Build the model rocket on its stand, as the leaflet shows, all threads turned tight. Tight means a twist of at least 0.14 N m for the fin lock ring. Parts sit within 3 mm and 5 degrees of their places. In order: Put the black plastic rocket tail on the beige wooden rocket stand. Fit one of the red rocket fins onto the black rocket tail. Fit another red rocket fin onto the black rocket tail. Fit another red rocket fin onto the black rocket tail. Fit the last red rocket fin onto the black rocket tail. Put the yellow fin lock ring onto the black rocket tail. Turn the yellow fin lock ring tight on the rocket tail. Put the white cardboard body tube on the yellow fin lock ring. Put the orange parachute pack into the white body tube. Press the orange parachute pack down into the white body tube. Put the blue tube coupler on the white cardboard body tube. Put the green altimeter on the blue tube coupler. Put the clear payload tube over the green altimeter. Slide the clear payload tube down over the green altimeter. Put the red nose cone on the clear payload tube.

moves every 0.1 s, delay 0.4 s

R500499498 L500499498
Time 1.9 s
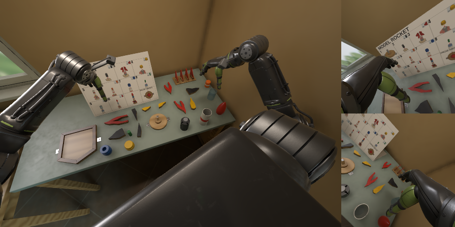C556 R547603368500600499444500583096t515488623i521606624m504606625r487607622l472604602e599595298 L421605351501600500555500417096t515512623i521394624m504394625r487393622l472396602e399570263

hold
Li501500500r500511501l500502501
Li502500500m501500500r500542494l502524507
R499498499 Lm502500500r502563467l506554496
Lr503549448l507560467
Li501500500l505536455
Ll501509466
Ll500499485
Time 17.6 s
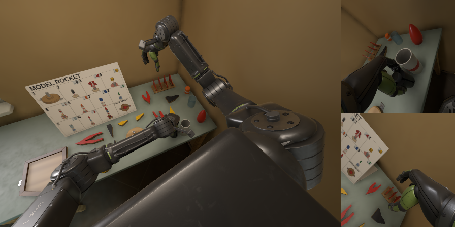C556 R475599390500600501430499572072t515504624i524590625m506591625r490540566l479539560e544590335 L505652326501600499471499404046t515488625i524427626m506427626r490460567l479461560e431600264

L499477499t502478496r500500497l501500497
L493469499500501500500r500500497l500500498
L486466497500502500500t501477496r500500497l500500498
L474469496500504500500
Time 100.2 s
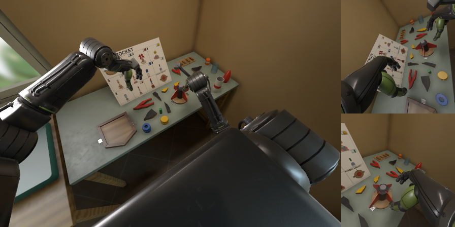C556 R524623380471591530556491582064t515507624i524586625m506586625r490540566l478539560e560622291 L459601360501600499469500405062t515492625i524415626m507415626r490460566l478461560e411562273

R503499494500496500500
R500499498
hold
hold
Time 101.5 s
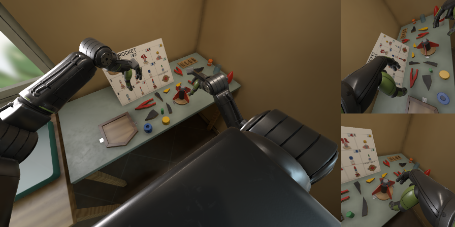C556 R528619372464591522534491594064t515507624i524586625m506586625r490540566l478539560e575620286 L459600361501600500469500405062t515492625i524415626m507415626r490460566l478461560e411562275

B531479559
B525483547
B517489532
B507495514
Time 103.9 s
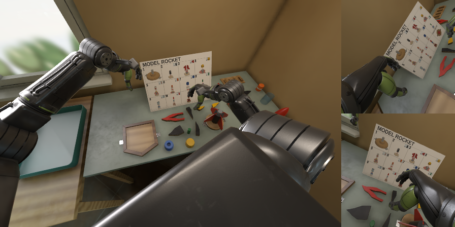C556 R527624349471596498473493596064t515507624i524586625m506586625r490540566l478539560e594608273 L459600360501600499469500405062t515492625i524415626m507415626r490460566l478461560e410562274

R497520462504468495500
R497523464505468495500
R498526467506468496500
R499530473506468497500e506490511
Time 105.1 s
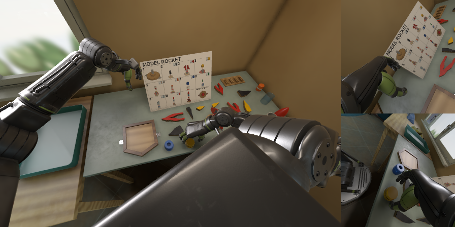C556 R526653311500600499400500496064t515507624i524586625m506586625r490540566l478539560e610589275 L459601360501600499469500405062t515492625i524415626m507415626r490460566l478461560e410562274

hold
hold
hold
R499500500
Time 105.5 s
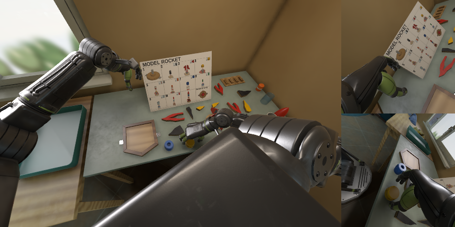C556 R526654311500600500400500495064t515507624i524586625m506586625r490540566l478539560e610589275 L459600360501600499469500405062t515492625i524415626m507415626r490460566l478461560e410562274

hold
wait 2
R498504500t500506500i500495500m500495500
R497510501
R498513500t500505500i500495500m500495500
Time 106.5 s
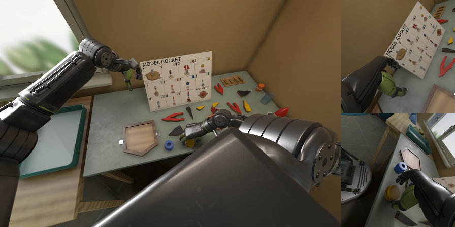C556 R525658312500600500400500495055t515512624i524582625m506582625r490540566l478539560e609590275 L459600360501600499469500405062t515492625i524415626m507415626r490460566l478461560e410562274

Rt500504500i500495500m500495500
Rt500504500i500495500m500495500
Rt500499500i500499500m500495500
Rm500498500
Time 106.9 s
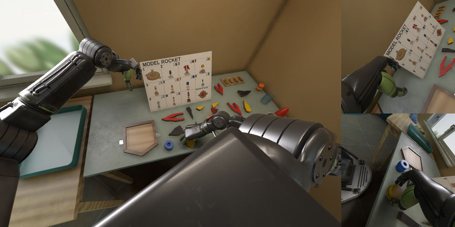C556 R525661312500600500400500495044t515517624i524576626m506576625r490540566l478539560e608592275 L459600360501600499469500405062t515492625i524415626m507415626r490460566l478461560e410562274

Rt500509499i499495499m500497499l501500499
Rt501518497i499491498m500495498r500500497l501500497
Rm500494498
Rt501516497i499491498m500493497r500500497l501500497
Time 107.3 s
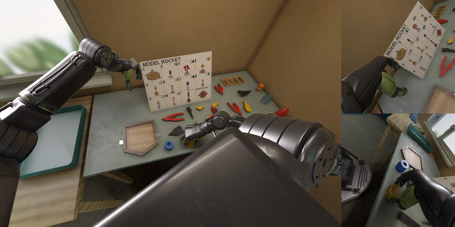C556 R525660312500600500400500495040t515517624i524573626m506571626r490540566l478539560e608592275 L459600360501600499469500405062t515492625i524415626m507415626r490460566l478461560e410562274

R500497498t501516497m500492497r500500497l501501497
R500487498
R500476500t501517497i499491498r500500497l500500498
R504465503t501518496r500501497l500500498e508484505
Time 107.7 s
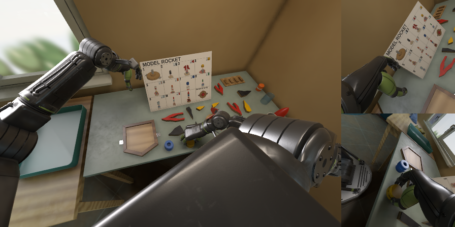C556 R525661312500600500400500495036t515519624i524571625m506571625r490540563l479539557e608592275 L459600360501600499469500405062t515492625i524415626m507415626r490460566l478461560e410562274

R509458507l500500498e510479504
R517458513t501519496i499490498m500491498r500501498l500501498e510478502
R525462520t502521495i498489498m500490497r500501498e506488495
R530468525500499500500t502522495i498488498l500501499e500502491
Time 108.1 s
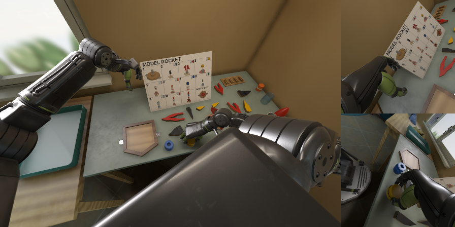C556 R525654312500600500400500495036t515519624i524571625m506570625r490540560l479539554e609589276 L459600360501600499469500405062t515492625i524415626m507415626r490460566l478461560e410562274

R533472528r500501499l500501499e495511492
R535476529r499501499e496507500
R537480530e500499507
R537484531
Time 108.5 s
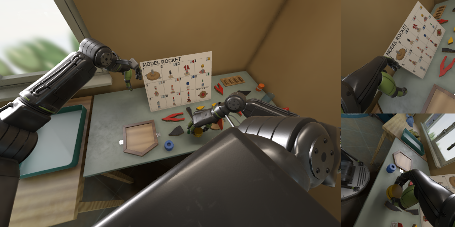C556 R534637319500600500400500494036t515520624i524571625m506570625r490541557l479540552e614582275 L459601360501600499469500405062t515492625i524415626m507415626r490460566l478461560e410562273

R537487531
R536492530
R531498526500499499500
R520507516
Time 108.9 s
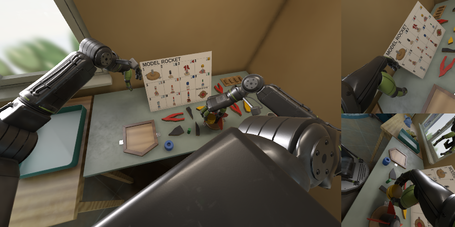C556 R549627332499600500400499494036t515520624i524571626m506570625r490542556l478541551e613584274 L459601360501600499469500405062t515492625i524415626m507415626r490460566l478461560e410562274

R509513506
R502510501
R500503499
hold
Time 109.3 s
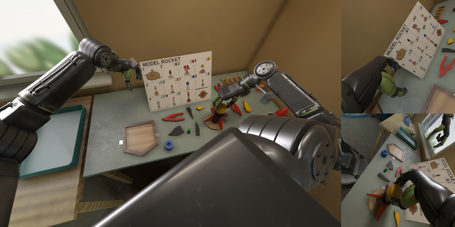C556 R564625345499600500400499493036t515520624i524571626m506570625r490542556l478541551e613582280 L459600360501600499469500405062t515492625i524415626m507415626r490460566l478461560e410562273

hold
hold
hold
hold
R500500499498500501500
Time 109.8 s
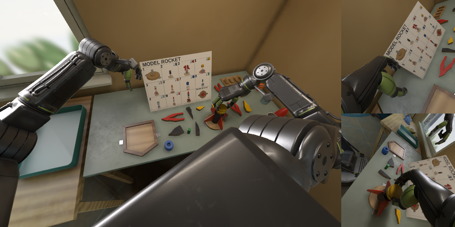C556 R565629346500600500400500493036t515520624i524571626m506570625r490542556l478541551e612582281 L459600360501600499469500405062t515492625i524415626m507415626r490460566l478461560e410562273

R500502500496500502500
R500502500497500502500
R499502499
R499503498
R500503498
R500503499
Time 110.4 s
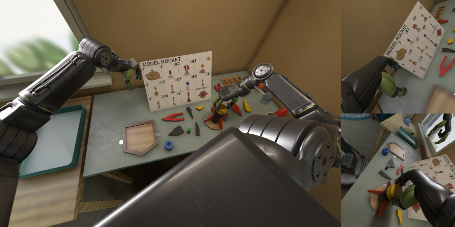C556 R565630346498600496400498493036t515520624i524571626m506570625r490542556l478541551e612582282 L459600360501600499469500405062t515492625i524415626m507415626r490460566l478461560e410562273

R500504499
hold
hold
hold
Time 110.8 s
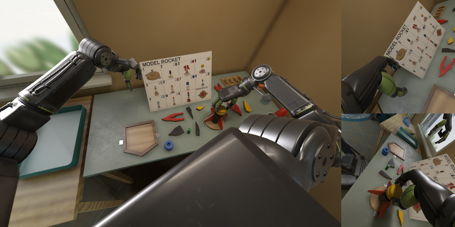C556 R565632346497600496400497493036t515520624i524571626m506570625r490542556l478541551e612582282 L459600360501600499469500405062t515492625i524415626m507415626r490460566l478461560e410562273

R500500499500515500500e501502487
R500500499500531500500
R500500498500542500500
R500500498500549500500
R501500499500552500500e485527455
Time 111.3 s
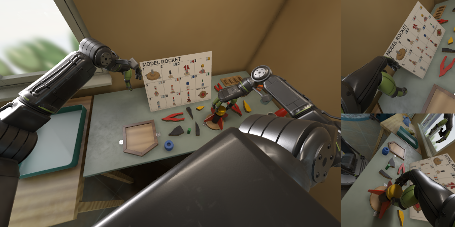C556 R565633346498600496400497495036t515520624i524571626m506570625r490542556l478541551e612583283 L459600360501600499469500405062t515492625i524415626m507415626r490460566l478461560e410562273

R501500499501553500500
R500500499501552500500e475530468
R500500499501551501500
R500500499501552501500
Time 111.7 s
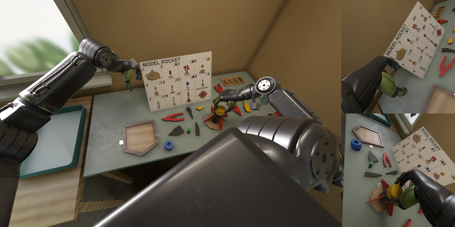C556 R565633346496600497418498557035t515520624i524571626m506570625r490542556l478541551e611587267 L459601360501600499469500405062t515492625i524415626m507415626r490460566l478461560e410562274

R500500499500553500500
R500500499500553500500
R500500499500552500500
R500500499500552500500
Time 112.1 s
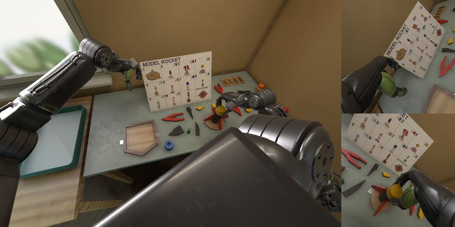C556 R566633347495600501480498598035t515520624i524571626m506570625r490542556l478541551e601600254 L459601360501600499469500405062t515492625i524415626m507415626r490460566l478461560e410562274

R500499499500552499500
R500499499500549499500t504522495r500501500l500501500
R500499499501545500500e434518533
R501499499501545500500e406513531
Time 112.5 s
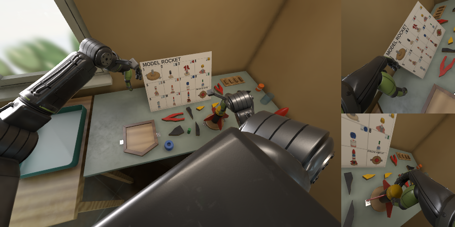C556 R566633347497600504555498584035t515520624i524571626m506570625r490542556l478541551e582617258 L459601360501600499469500405062t515492625i524415626m507415626r490460566l478461560e411562274

R500499498500549500500e397500537
R498499498499551499500e410485543
R498499498499551499500e427474547
R499499498499552499500e440465551
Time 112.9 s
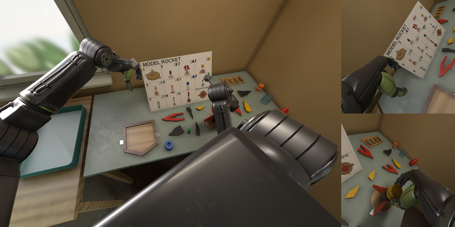C556 R566633347500600506596498528035t515519624i524570626m506570625r490543556l478542551e558627272 L459601360501600499469500405062t515492625i524415626m507415626r490460566l478461560e411562274

R499499498500552499500e453457553
R499499499500552500500e466452555
R499499499500552500500e479447556
R499499499500551500500e491445554
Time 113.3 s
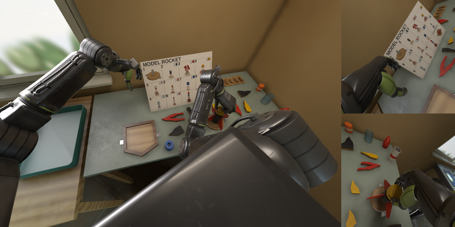C556 R567633346504600504589498454035t515520624i524571626m506570625r490543556l478542551e520622290 L459601360501600499469500405062t515492625i524415626m507415626r490460566l478461560e411562273

R499499499500552500500e503445551
R500499499500552500500e514448546
R500499499500552500500e521445542
R500499499500548500500e524445536
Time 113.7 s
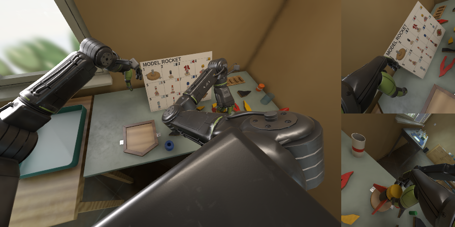C556 R567634346505600500531498405035t516520624i524571626m506570625r490543556l478542551e505602313 L460601360501600499469500405062t515492625i524415626m507415626r490460566l478461560e411562273

R500499499500542500500e524451527
R500499499500530500500e520466517
R500499499501513500500
R499499499501503500500
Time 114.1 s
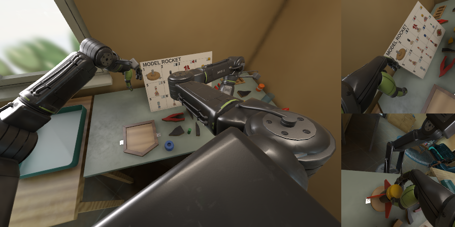C556 R566634346503600496456498410035t516520624i524571626m506570625r490543556l478542551e509579333 L460601360501600499469500405062t515492625i524415626m507415626r490460566l478461560e411562273

hold
hold
Rt501511498i499494499m500495499
Rt499500500i500499500m500499500
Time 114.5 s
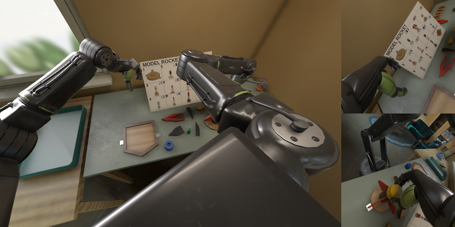C556 R566634346501600495428498431035t516520624i524571626m506570625r490543556l478542551e517564341 L459601360501600499469500405062t515492625i524415626m507415626r490460566l478461560e410562273

Rt500498500i500502500m500502500
Rt500496500i500504500m500504500
Rt500493500i500510500m500510500r500499502l500499501
Rt499494500i499509499r500500504l501498505
Rt499498500i500505499m500505500r500499503l500499503
R500498498t499501500i500500499r500498506l501499505
R500498498501492500500i500499500l501499504e498493501
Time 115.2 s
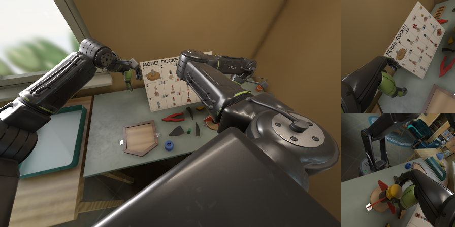C556 R566634346501600495428498431041t516517624i524573626m506572625r490543556l478542551e517564341 L459601360501600499469500405062t515492625i524415626m507415626r490460566l478461560e411562273

R501498498504477501500r500499505e493482501
R500498498504464502500r500500502e487474499
R500498498502454501500r500500502l500500501e478482493
R500499499501449500500r500500501
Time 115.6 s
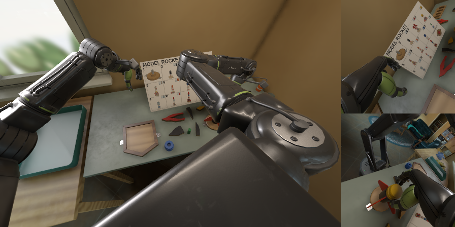C556 R566634346501600495428498431053t515512624i524581625m506581626r490541561l478540555e517565340 L459601360501600499469500405062t515492625i524415626m507415626r490460566l478461560e410562273

R500499499500448499500
R500498498499448499500
R500498499499449499500
R500499499500449500500e464503471
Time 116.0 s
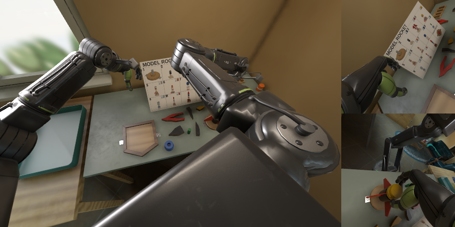C556 R566634346500600500469500405052t515513624i524581625m506581626r490540565l479539559e510556339 L459601360501600499469500405062t515492625i524415626m507415626r490460566l478461560e410562273

R500499499500449500500
R500499499500450500500e472496472
R499499499500451500500
R499499499501456500500e485485485
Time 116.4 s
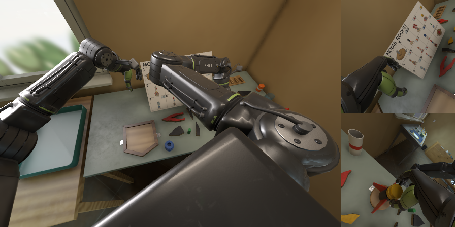C556 R567634346500600500545500411052t515513624i524581625m506581626r490540566l478539559e494560329 L459601360501600499469500405062t515492625i524415626m507415626r490460566l478461560e411562273

R500499499500464499500
R500498499500471499500
R500498498500474499500
R501499497500473500500
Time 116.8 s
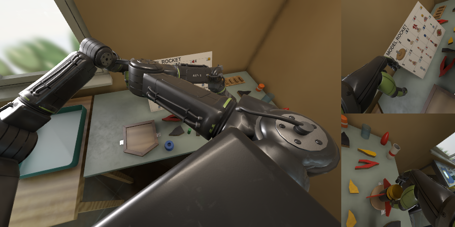C556 R567634346499600500594501467052t515513624i524581625m506581626r490540566l478539559e482558318 L460601360501600499469500405062t515492625i524415626m507415626r490460566l478461560e411562273

R500500498499471500500e496527490
R500499499500469500500e498526493
R500499499501467500500e503526497
R499499500501462500500e510525505
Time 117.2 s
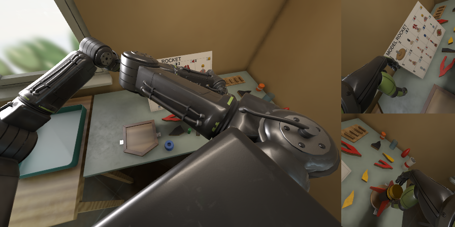C556 R567633346500600500599500514052t515513624i524581625m506581626r490540566l478539559e479552316 L460600360501600499469500405062t515492625i524415626m507415626r490460566l478461560e411562273

R499498500500456500500e519520517
R500498500500452500500e531510532
R500499500501450500500e543499543
R500499500501448501500e551493546
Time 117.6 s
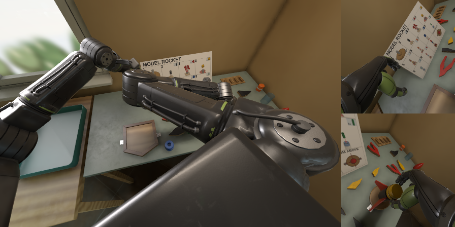C556 R567634346500600500583500556052t515513624i524581625m506581626r490540566l478539559e479564313 L460601360501600499469500405062t515492625i524415626m507415626r490460566l478461560e411562273

R499499499500447501500e552499537
R499499498500448501500e549498529
R499499498500449501500e545489525
R499498498499448501500e541479522
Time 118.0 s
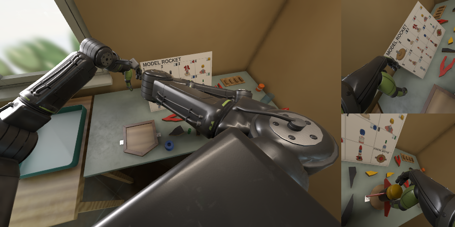C556 R567634346501600500527500596052t515513624i524581625m506581626r490540566l478539559e491569325 L460601360501600499469500405062t515492625i524415626m507415626r490460566l478461560e411562273

R499498498499448501500e533480516
R499498498499453501500e525483510
R500498498500460501500e518483507
R500498499500475500500e511487504
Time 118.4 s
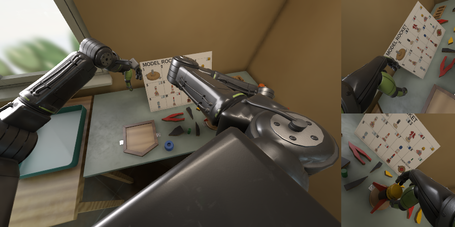C556 R566634346501600500452500588052t515513624i524581625m506581626r490540566l478539559e512567338 L459601360501600499469500405062t515492625i524415626m507415626r490460566l478461560e410562273

R500499499500490500500
hold
hold
R500497498t500504500i500496500m500496500
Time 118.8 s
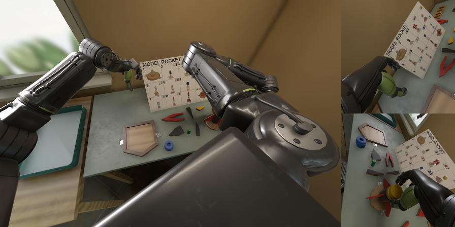C556 R566634346500600500407500536052t515513624i524581625m506581626r490540566l478539559e523559343 L459601360501600499469500405062t515492625i524415626m507415626r490460566l478461560e410562273

Rt500505500i500495500m500495500
Rt500505500i500495500m500495500
Rt500504500i500495500m500495500
Rt500504500i500495500m500495500
